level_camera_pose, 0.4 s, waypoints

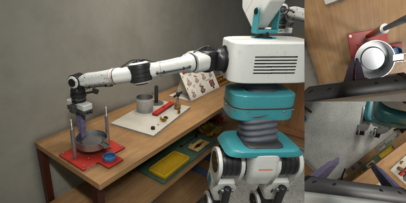R 664 294 1429, 0 100 0, -100 0 -3, 128. L -322 577 1085, 0 100 0, 76 0 -65, 4. Base. Camera 645, 0 36 93, 100 0 0
R666573607500600500400500497128 L419644521500600500576500435004 B500500500

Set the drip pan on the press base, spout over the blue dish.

L420647521501600499575499434000
